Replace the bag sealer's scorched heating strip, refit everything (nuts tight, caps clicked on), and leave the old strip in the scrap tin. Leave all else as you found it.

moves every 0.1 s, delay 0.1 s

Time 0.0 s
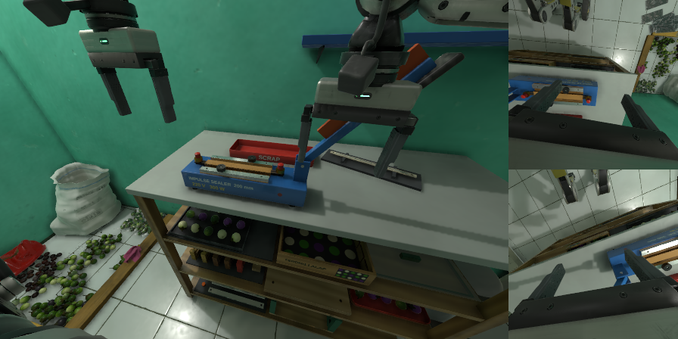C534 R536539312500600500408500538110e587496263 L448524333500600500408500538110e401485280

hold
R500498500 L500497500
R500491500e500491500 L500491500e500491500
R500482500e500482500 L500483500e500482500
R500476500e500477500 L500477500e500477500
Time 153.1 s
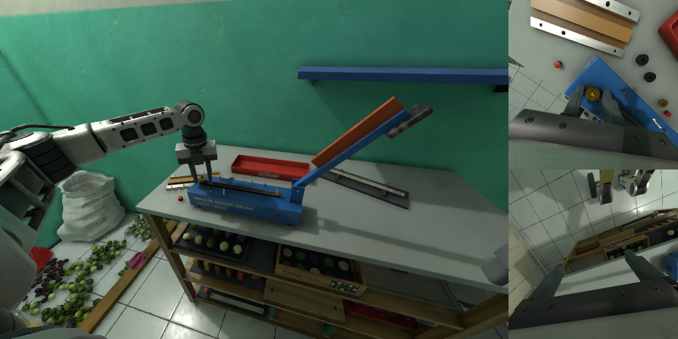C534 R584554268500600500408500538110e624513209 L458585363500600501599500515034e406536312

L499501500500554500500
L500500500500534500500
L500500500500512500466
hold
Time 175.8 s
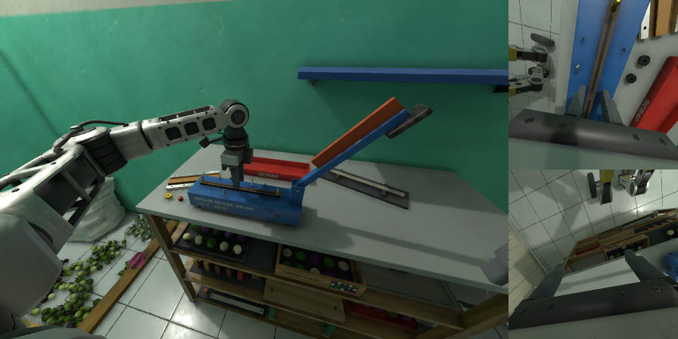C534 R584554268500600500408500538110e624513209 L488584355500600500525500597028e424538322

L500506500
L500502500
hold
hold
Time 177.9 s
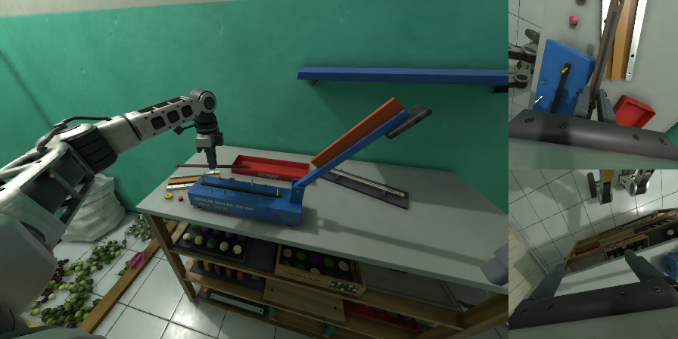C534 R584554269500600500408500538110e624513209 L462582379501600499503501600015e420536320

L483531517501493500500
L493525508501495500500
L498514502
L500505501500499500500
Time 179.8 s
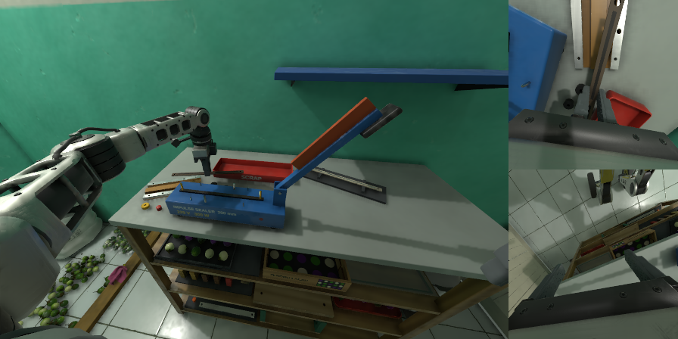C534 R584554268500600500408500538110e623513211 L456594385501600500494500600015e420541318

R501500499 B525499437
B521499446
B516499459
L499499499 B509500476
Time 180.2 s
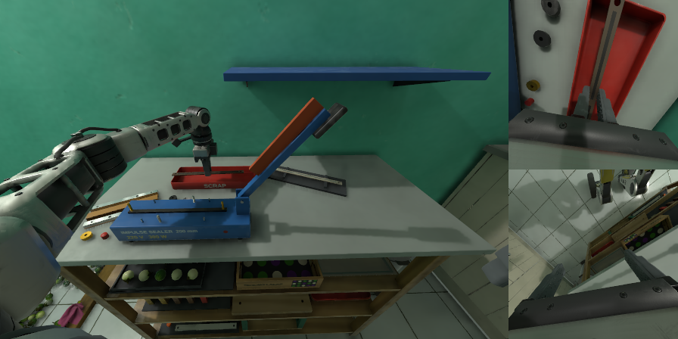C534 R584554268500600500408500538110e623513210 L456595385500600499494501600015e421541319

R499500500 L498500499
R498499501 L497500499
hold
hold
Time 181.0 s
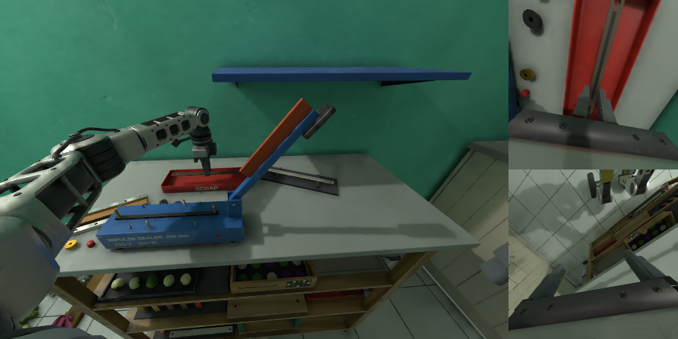C534 R584554269500600500408500538110e624513210 L456595385501600500494500600015e422541321

L500522500
L500519500
L500514500
L500508500
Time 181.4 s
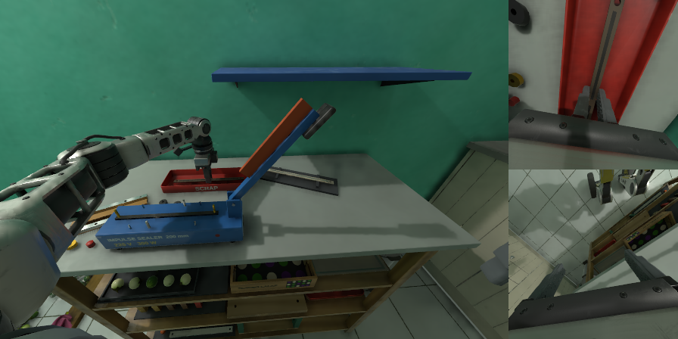C534 R584554269500600500408500538110e624513210 L455603385500600500494500600015e423544321

hold
hold
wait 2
L500500500500500500513
hold
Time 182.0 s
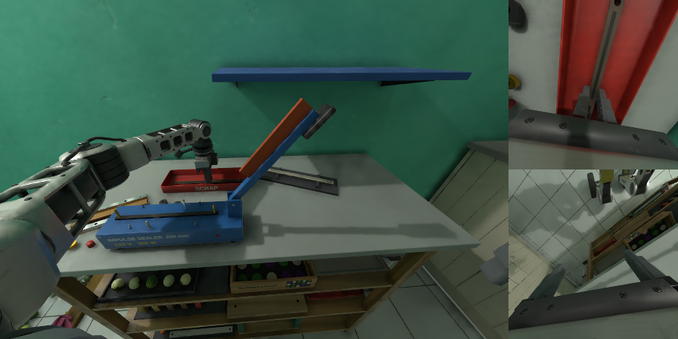C534 R584554269500600500408500538110e624513210 L455605385500600500494500600015e423545321

hold
hold
L500499500
L500491500500501500500
L500483500500503500500
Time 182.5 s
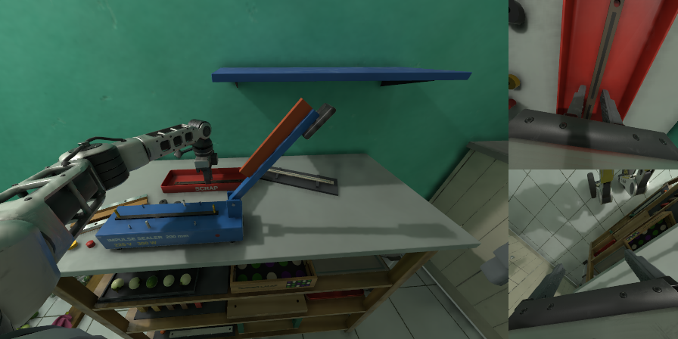C534 R584554269500600500408500538110e624513210 L455605385500600500494500600028e423545321

L500478500500503500500
L502478500500503500500
L509481500500504501500
L518486498500505501505
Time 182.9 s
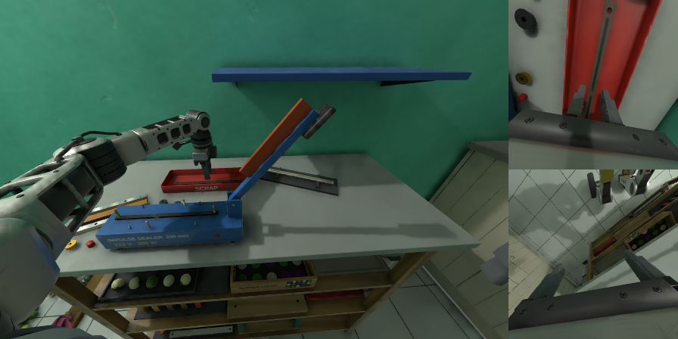C534 R584554269500600500408500538110e624513210 L456596385501600500498500600028e422542321

L532493497500505500500
L539499497500505500500
L535502497500505500500
L524502498500504500500e514496504
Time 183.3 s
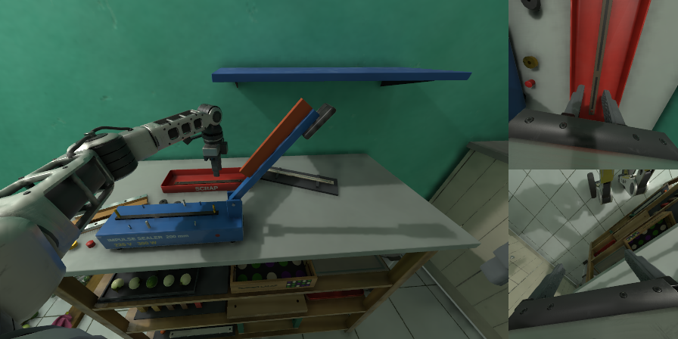C534 R584554269500600500408500538110e624513210 L468593384500600500506500600033e429541323

L511501499e507498502
Le502498501
L500501500
hold
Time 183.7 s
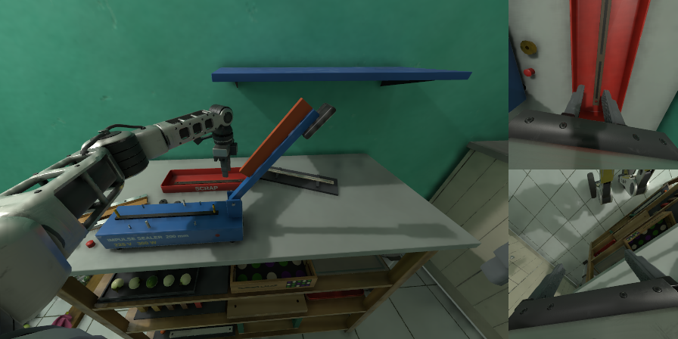C534 R584554269500600500408500538110e624513210 L474593383500600500509500600033e433540324

B500500499
B504500490
B511500473
L502500500 B518499456
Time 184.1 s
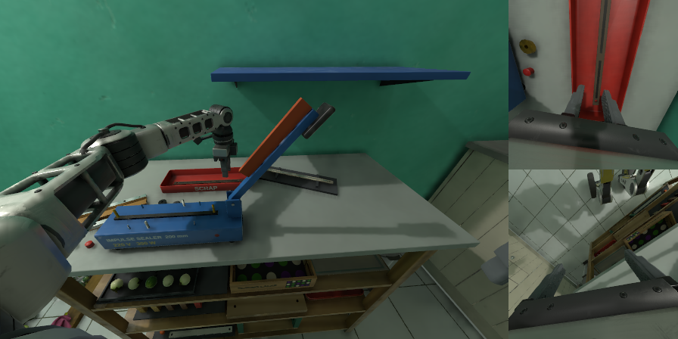C534 R584553269500600500408500538110e624513210 L474593383500600500509500600033e433540324

R502501500 L503500501 B523499444
L502500500 B525499439
L501500500 B523499442
B519499453
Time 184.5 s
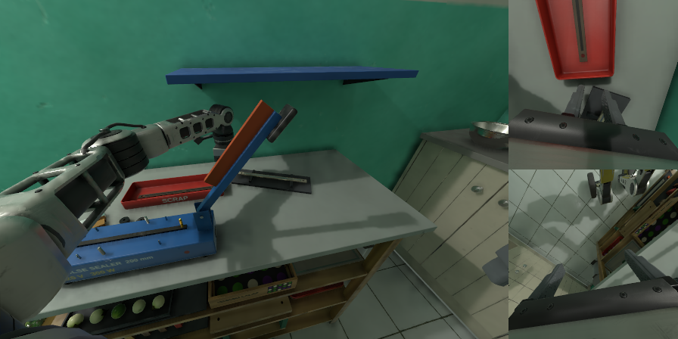C534 R584554268500600500408500538110e624513209 L475593383500600500509500600033e433540324

B512499469
L498499500
R498499500 L497499500
hold
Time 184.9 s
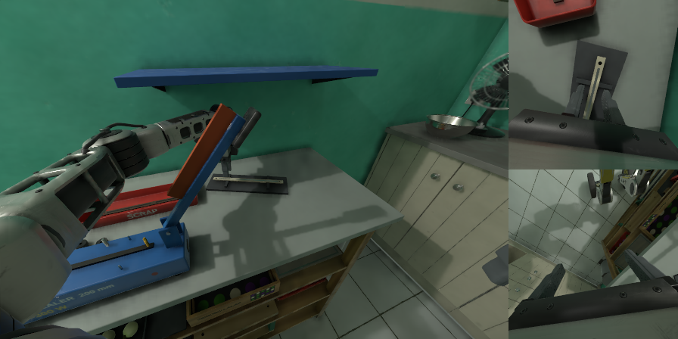C534 R584554268500600500408500538110e623513209 L474593383499600500509500600033e433540324

R500500501
L501501500
hold
hold
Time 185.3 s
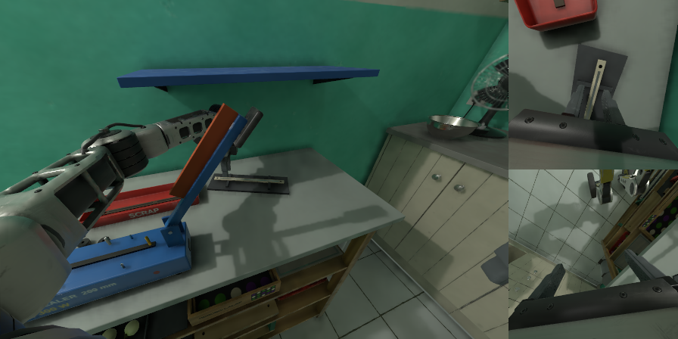C534 R584554269500600500408500538110e623513210 L474593383500600500509500600033e433540324

L501501500
L509506501
L516512502
L517517502
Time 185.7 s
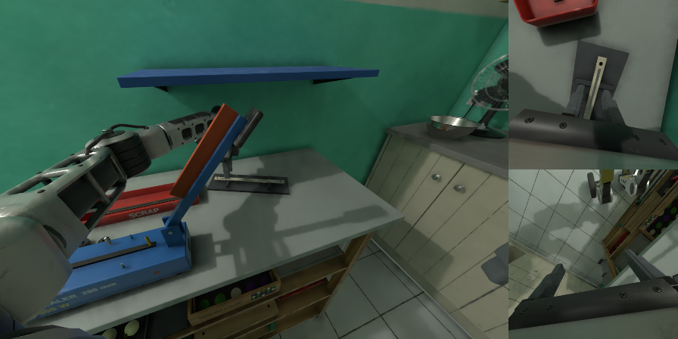C534 R584554269500600500408500538110e624513210 L477595384500600500509500600033e434540325

L512517501
L507513500
L502508500
L500504500
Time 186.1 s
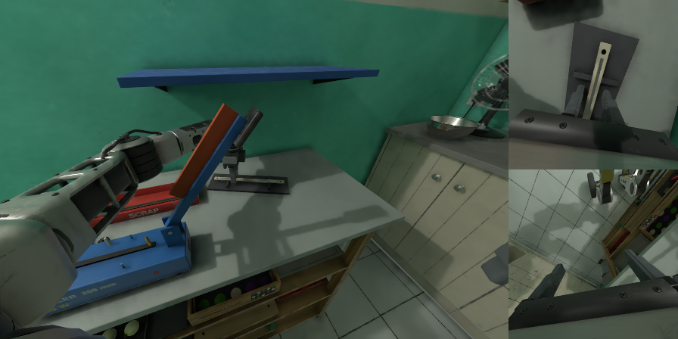C534 R584554269500600500408500538110e624513210 L481601384500600500509500600033e439543325

hold
hold
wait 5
L499500500500500500467
hold
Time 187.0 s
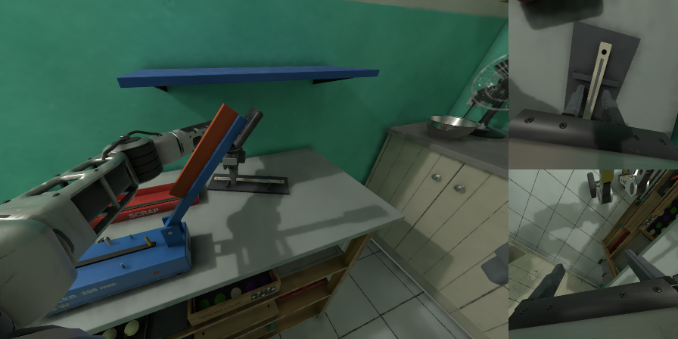C534 R584554269500600500408500538110e624513210 L481601384500600500509500600033e439544325

L500500500
hold
L501494500
L500482500
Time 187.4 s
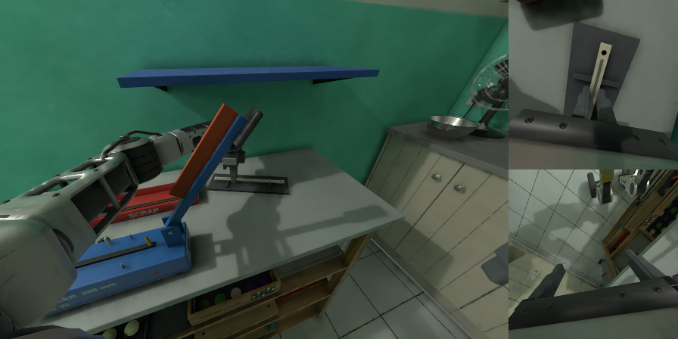C534 R584554269500600500408500538110e624513210 L481601384500600500509500600015e439544325

L500474500
L500475500
L500483500
L500493500
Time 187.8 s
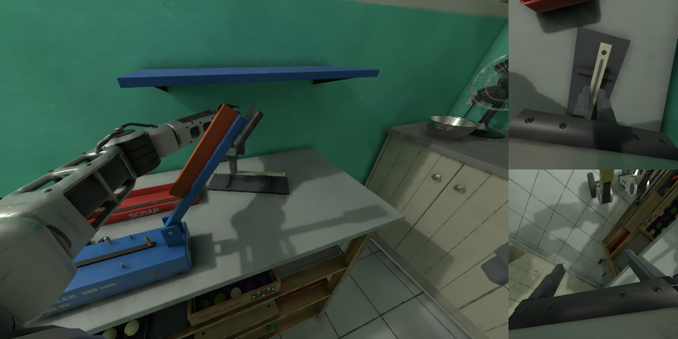C534 R584554269500600500408500538110e624513210 L481591384500600500509500600015e439540325

hold
L500500500
hold
B499500503
B495500513
B489500527
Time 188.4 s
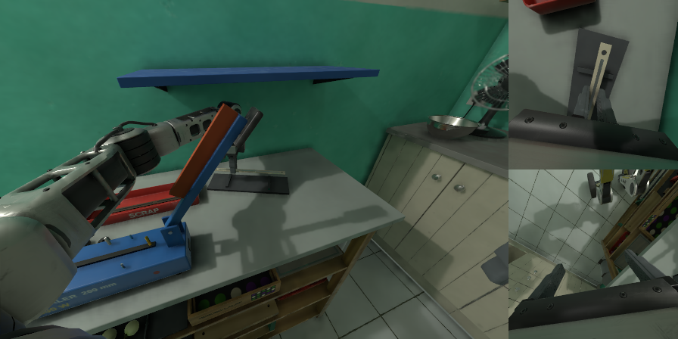C534 R584554269500600500408500538110e623513210 L481591384500600500509500600015e439539325

L498499500 B484499540
R499499500 B479499552
L499500500 B476499562
R499500500 L499500499 B473498569
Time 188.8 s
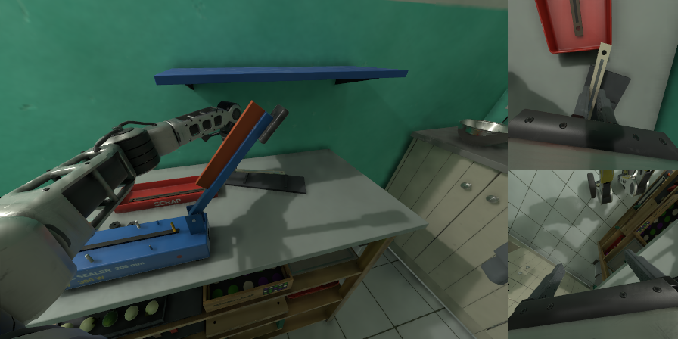C534 R584554269500600500408500538110e623513210 L481591384500600500509500600015e439539325

R499500500 L499500499500499499500 B471498574
B470498575
L499500500500500500500 B471498574
L500500500 B473498570
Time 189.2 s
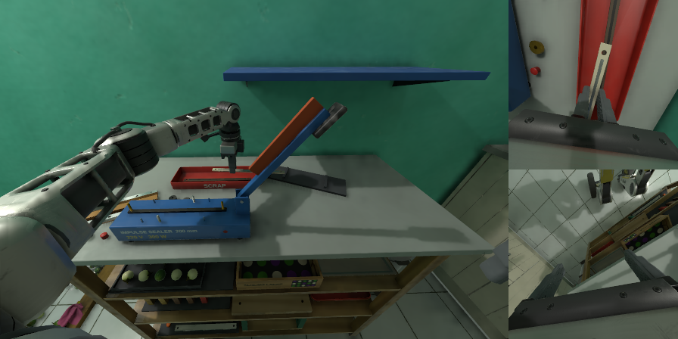C534 R584554269500600500408500538110e624513210 L480591384501600500508500600015e438539325

B475498564
B479499554
B483499543
B488500530
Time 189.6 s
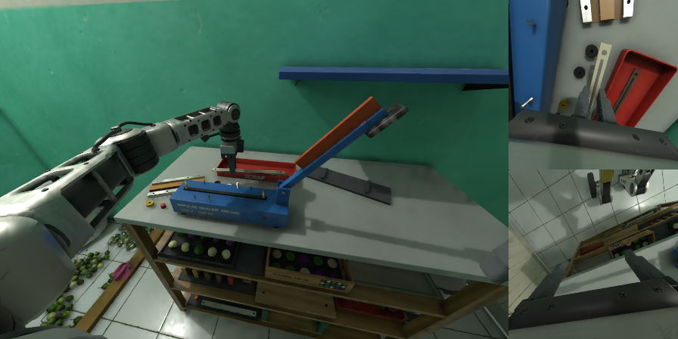C534 R584554269500600500408500538110e624513210 L480591384500600500508500600015e438539325

L502500501 B494500516
R501500499 L503500501
hold
hold
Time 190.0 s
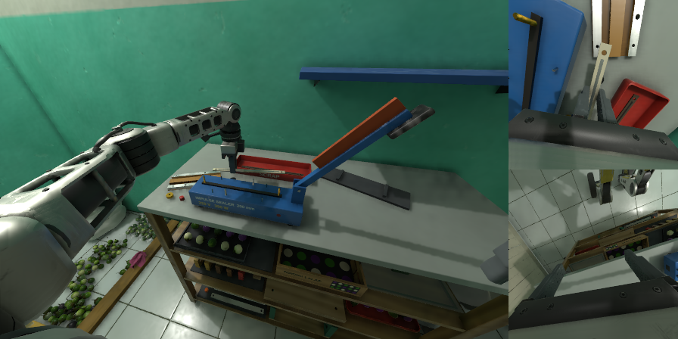C534 R584554269500600500408500538110e624513210 L481591384500600500508500600015e439539325

hold
hold
hold
hold
L498493490500502500500
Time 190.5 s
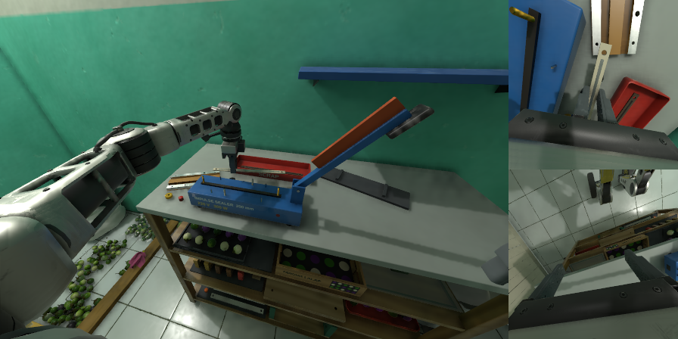C534 R584554269500600500408500538110e624513210 L481591384500600500508500600015e439539325

L495486480500504500500
L492478469500505500500
L490474462499507500500
L490473460499508500500
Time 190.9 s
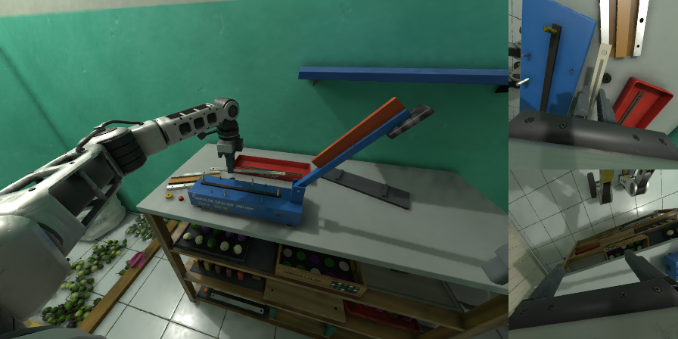C534 R584554269500600500408500538110e624513210 L479585376500600501513499599015e430538324

L491476462499507500500
L493486470499505500500
L495497479499504500500
L498508489
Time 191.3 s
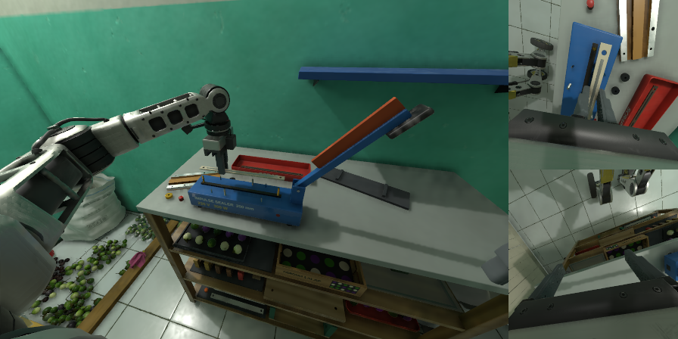C534 R584554269500600500408500538110e624513210 L475576361500600501523499597015e418536320

L499514497
L500511500
hold
hold
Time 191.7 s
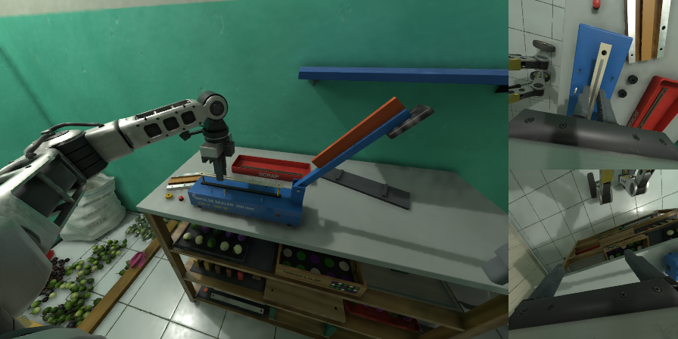C534 R584554269500600500408500538110e624513209 L475580358500600500525500597015e416538318

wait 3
L501500501
Le500497500
hold
L500500500
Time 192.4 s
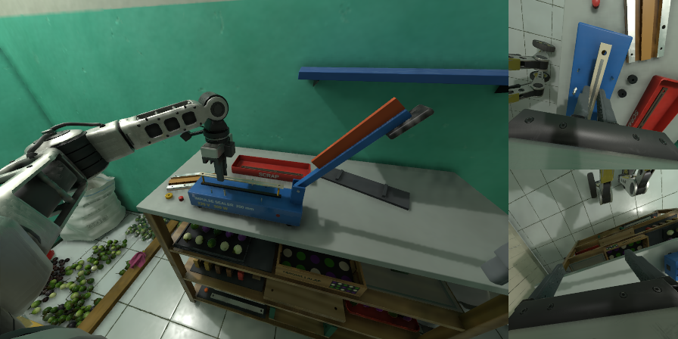C534 R584554269500600500408500538110e624513210 L475580359500600500525500597015e416538318

hold
L499502500
L499505499
L499509499
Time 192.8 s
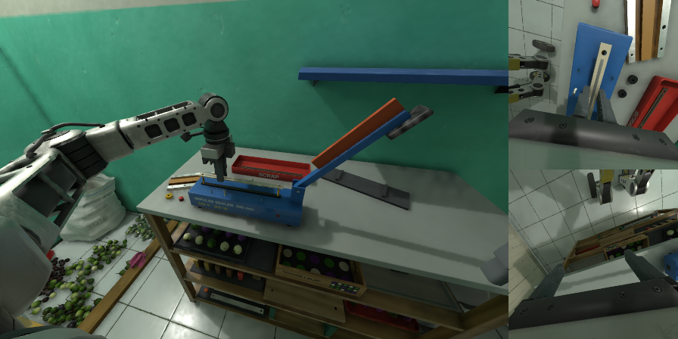C534 R584554269500600500408500538110e624513210 L475581359500600500525500597015e416538318

L499512500
L499513500
L499512500
L500510500
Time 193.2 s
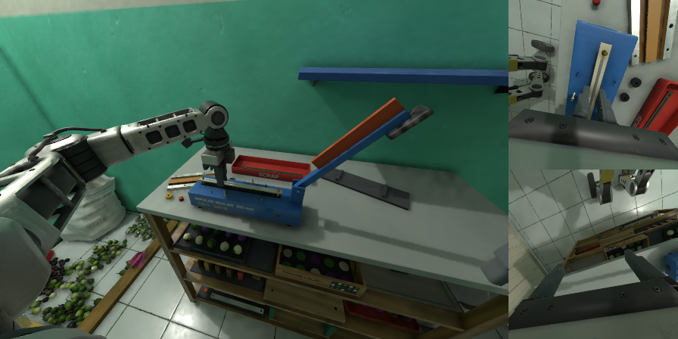C534 R584554269500600500408500538110e624513209 L474586358500600500525500597015e416540318

L500508500
L500505500
hold
hold
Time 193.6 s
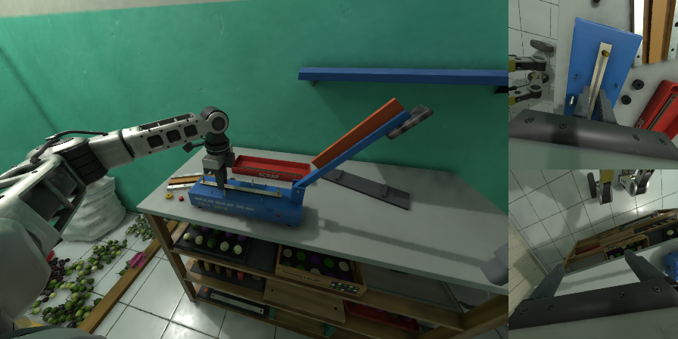C534 R584554269500600500408500538110e624513210 L474589358500600500525500597015e415541318

L500501500500501500512
hold
L500501500500500500500
hold
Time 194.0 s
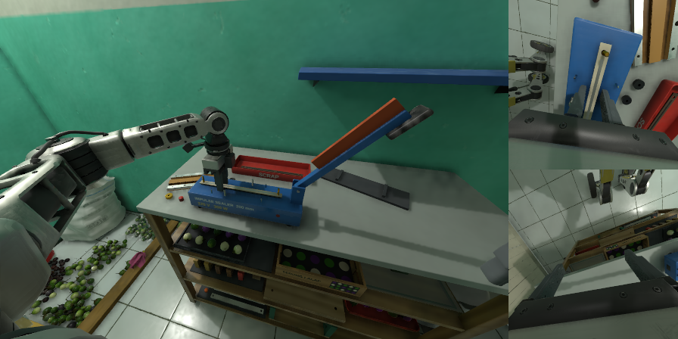C534 R584554269500600500408500538110e624513209 L474589358500600500526500597027e415541318

L500495500
L500486500
L498477501500497500500
L495472501500492500500
L485476501500486500509
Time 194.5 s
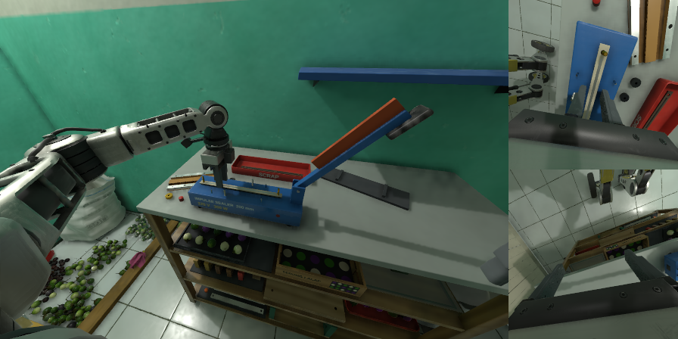C534 R584554269500600500408500538110e624513210 L474584359500600500524500597027e415539318

L471486503500481500500
L460498504500478500500
L454510505500476500500
L452517505500476500500
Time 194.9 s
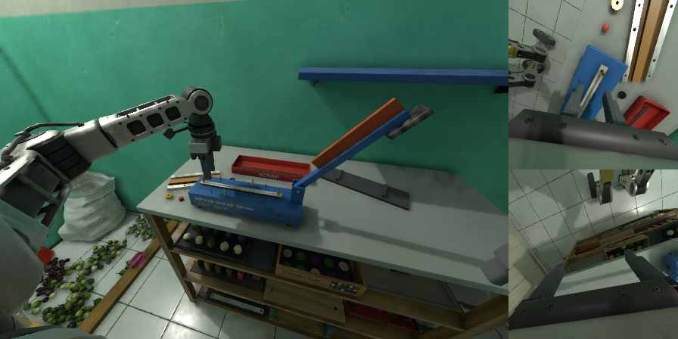C534 R584554269500600500408500538110e624513210 L463577360500600500498500600036e409537314

L452520505500475500500e474500479
L452521505500475500500
L453521505500475500500
L454522504500476500500
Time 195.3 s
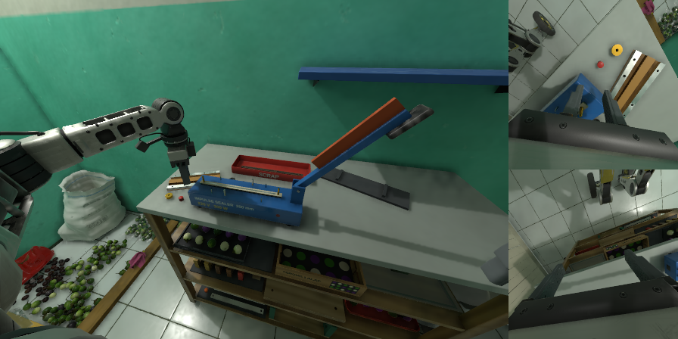C534 R584554269500600500408500538110e624513210 L442585362500600500462500592036e398538306

L457523504500476501500
L468522503500480501500
L483520502500486500500
L494515501500492500500
